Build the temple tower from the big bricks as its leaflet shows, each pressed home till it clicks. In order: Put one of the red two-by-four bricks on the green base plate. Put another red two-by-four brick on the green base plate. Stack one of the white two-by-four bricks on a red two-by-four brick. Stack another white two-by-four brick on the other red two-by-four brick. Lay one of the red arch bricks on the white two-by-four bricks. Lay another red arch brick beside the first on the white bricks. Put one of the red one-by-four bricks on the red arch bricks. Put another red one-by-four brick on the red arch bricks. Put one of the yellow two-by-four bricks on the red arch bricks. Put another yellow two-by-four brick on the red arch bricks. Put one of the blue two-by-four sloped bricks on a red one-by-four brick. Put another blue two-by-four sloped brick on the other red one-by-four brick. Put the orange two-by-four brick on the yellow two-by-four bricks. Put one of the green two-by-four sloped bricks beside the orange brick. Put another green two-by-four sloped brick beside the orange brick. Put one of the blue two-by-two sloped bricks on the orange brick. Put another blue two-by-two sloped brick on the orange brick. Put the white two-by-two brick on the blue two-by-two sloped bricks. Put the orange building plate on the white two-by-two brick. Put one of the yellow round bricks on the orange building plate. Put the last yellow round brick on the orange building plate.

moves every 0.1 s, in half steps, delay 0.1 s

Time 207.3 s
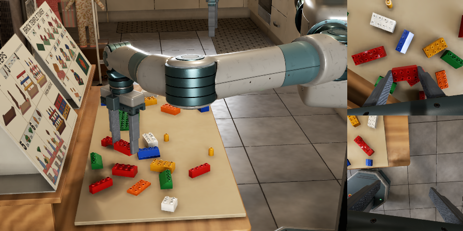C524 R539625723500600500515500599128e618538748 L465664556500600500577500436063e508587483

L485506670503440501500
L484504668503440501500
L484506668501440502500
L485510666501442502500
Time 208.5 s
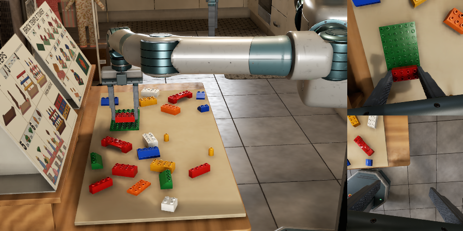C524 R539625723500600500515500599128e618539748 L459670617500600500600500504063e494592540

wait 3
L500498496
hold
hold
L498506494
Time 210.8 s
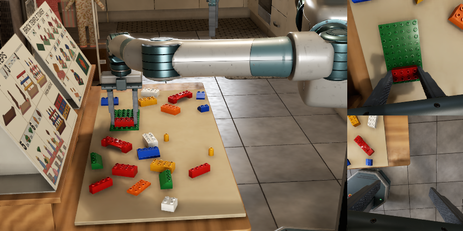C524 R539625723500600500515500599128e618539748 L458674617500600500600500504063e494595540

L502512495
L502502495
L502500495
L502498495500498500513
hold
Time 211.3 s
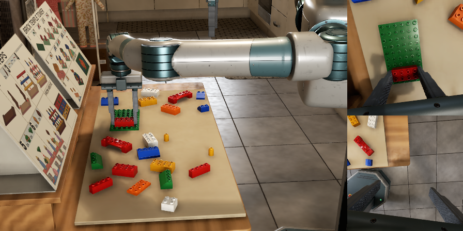C524 R538625723500600500515500599128e618539748 L458674617500600500600500504063e494594540

hold
hold
L501492497
L501470497
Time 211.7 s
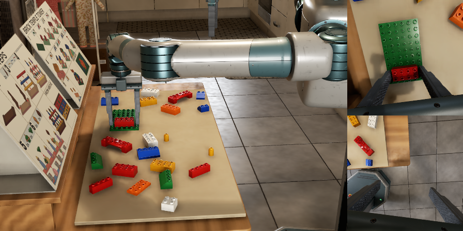C524 R539625723500600500515500599128e618539748 L458674616500600500600500505076e494594539

L502448493500502500500
L504438475500504500500
L506446449500506500500
L509462409500510500500e505474415
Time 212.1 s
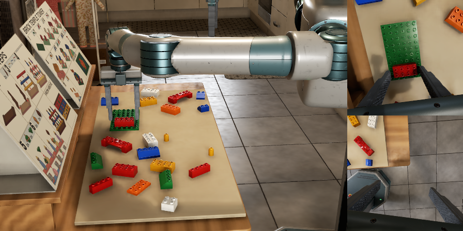C524 R539625723500600500515500599128e618539748 L458667615500600500600500504076e494590536

L514478377500514500500e510478385
L515490351500518500500
L517496340500520500500
L517502335499520498500
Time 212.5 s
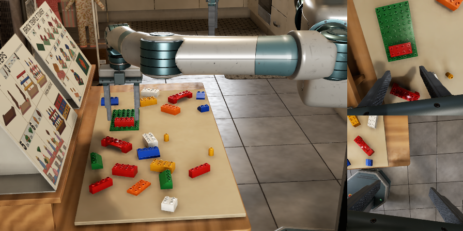C524 R539625723500600500515500599128e618539748 L460663596499600500600501496076e496587515

L519506335499520498500
L519510335499520498500
L517512335499520498500
L518512337500518500500e561506377
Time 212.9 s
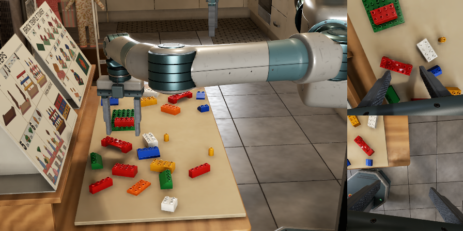C524 R539625723500600500515500599128e618539748 L462664573499600500599501486076e501587497

L517512344500518500500
L515510368500516500500
L513512397499512498500
L508510435
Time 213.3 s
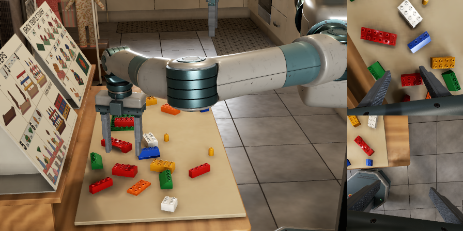C524 R539625723500600500515500599128e618539749 L465666546499600501597501475076e514589475

L504508466
L503504486498502501500
L502502495
hold
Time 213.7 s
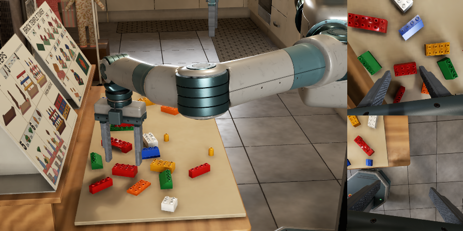C524 R539625723500600500515500599128e618539748 L465668540500600501596500474076e516589472

hold
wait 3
L501498502
hold
hold
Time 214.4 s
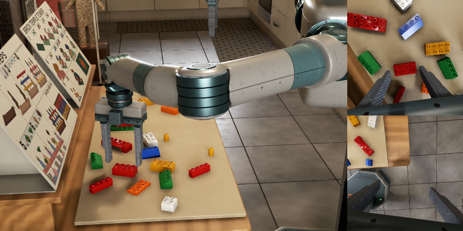C524 R539625723500600500515500599128e618539748 L465668540500600500596500473076e516589472

hold
hold
L504516499
L504532500
L504540500
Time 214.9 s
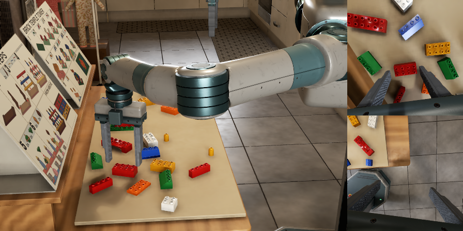C524 R539625723500600500515500599128e618539748 L465669541500600500596500473076e515591472

L503538501
L502526499
hold
hold
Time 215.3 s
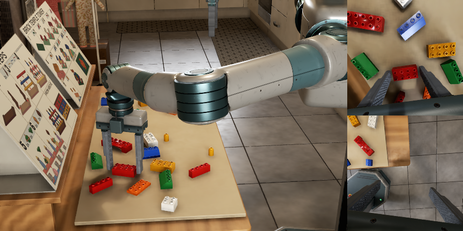C524 R539625723500600500515500599128e618539748 L465675541500600500596500473076e515593473

hold
L504498499500500500472
hold
hold
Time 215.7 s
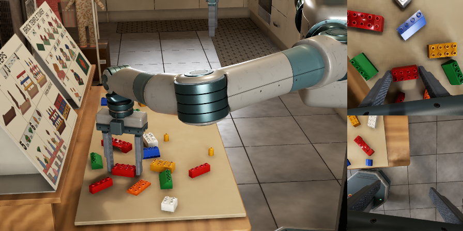C524 R539625723500600500515500599128e618539748 L465675541500600500596500473063e515593473

hold
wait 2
L500482500
L500466504
L498448522500498500500
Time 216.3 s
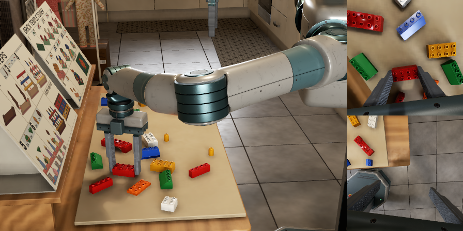C524 R539625723500600500515500599128e618539748 L466674541500600500596500473063e515592473

L499442548500496500500e477468534
L495446585500492500500
L493456618500490500500
L489468641500488500500
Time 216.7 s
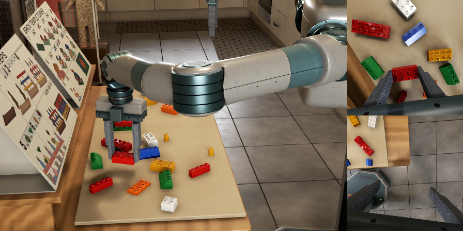C524 R539625723500600500515500599128e618539748 L465666549500600500597500476063e510588480

L489476654500486500500
L489482658500486500500
L489488660501486502500e446494640
L489492660501486502500e454492645
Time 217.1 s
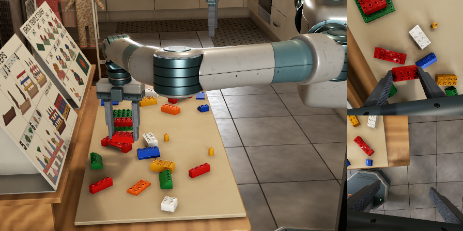C524 R539625723500600500515500599128e618539748 L463662573500600499599499483063e500586501

L491494659503486501500
L491498659503486501500
L489498660503486501500
L489502660501486502500
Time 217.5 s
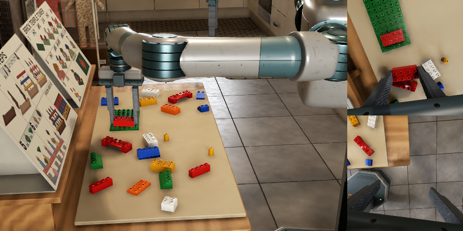C524 R539625723500600500515500599128e618539748 L461662596500600500599500490063e496586519

L489506658501486502500
L490510655501486502500
L491516648501486502500
L493524624501488502500
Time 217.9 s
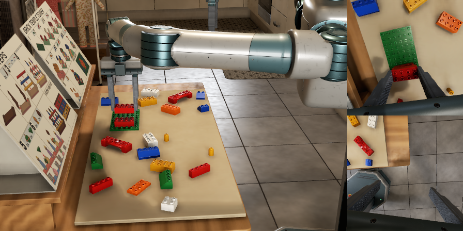C524 R539625723500600500515500599128e618539748 L458663625501600499600499499063e495588551

L493530596501490502500
L496534557
L498534529
L499524509
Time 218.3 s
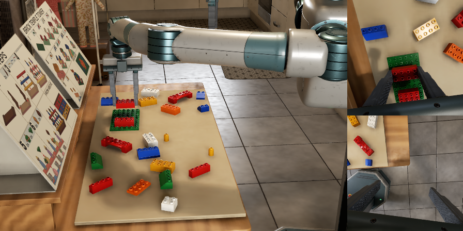C524 R539625723500600500515500599128e618539748 L457667639501600499600499504063e497592565

hold
hold
hold
hold
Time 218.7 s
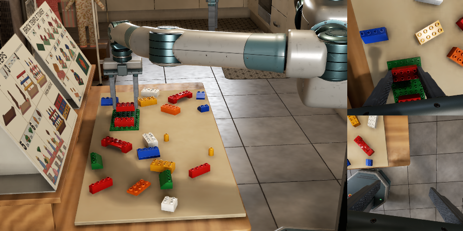C524 R539625723500600500515500599128e618539748 L457670641500600500600500504063e498594566

hold
L503498497
hold
L501506497
L500512496
L500514496
L502510495
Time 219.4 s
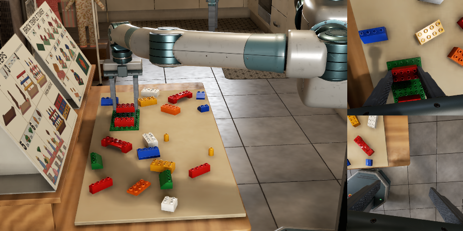C524 R539625723500600500515500599128e618539748 L457672641500600500600500504063e498594566

L505506496
L506502500
L503500501
L501500502
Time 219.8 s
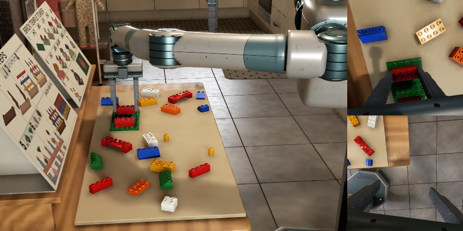C524 R539625723500600500515500599128e618539748 L457673641500600500600500504063e498595566

L500500500
L499502496
L501510497503500501500
L501520497
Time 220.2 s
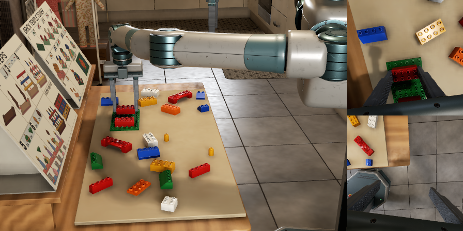C524 R539625723500600500515500599128e618539748 L457673641500600500600500504063e498595566

L501526497
L501530497
hold
hold
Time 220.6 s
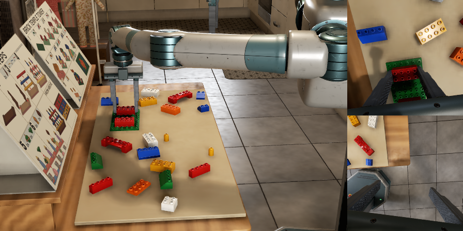C524 R539625723500600500515500599128e618539748 L457674641499600500600501504063e498596566

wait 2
R500498500
R501498502500502500500
R502498506498504501500
R504498511499506503500
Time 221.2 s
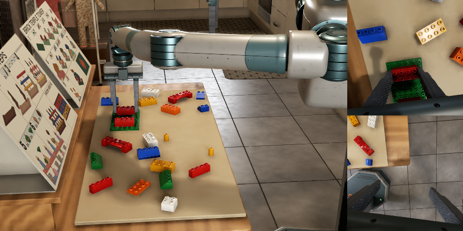C524 R539625723500600500516500599128e618539748 L457674641499600500600501504063e498596566

R506500515499506503500
R507500519499508503500e521510509
R508500521497508503500e522512509
R508500522497510503500
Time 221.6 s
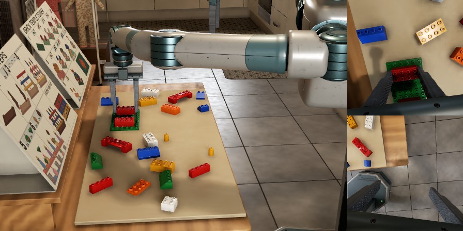C524 R540625726498600498520502598128e621541750 L457674641500600500600500504063e498596566

R511502524495512504500
R512504527495512504500
R513506529493514505500
R513510529493514505500
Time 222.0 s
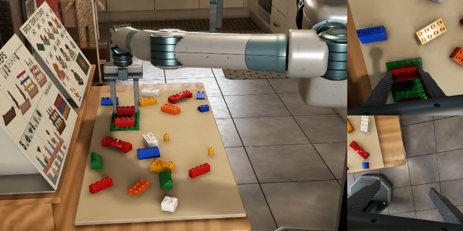C524 R542626731495600496526506596128e627546752 L457674641500600500600500504063e498596566

R512512527493514505500
R512516526491514505500e534548517 L501524497
R511518524491514504500e530554519
R508522522489514504500e527562520
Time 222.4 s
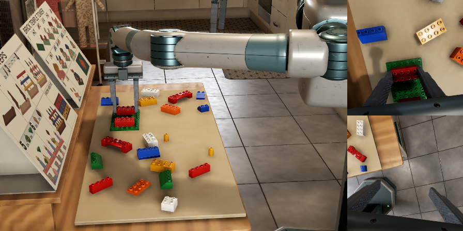C524 R544628735492599491534511594128e633553755 L457674641500600500600500504063e498596566

R506524521489514504500e524564519
R503528518489514504500e522566518
R500530511489512504500e515570518
R496534508488510502500e509572518
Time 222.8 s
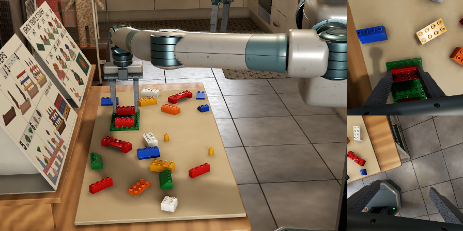C524 R545632738489598486540518590128e636561757 L457674641500600500600500504063e498596566

R491536504486510503500e503578518
R487538499486508503500e494580517
R480538492486506503500e487578516
R475536486487504500500e478572515
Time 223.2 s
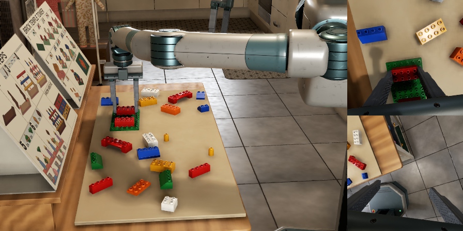C524 R544638739486597479544525586128e638572759 L457674641500600500600500504063e498596566

R470536481487502500500e469572514
R464534477489500500500e463572514
R458532473490498502500e457566512
R455528470492498501500
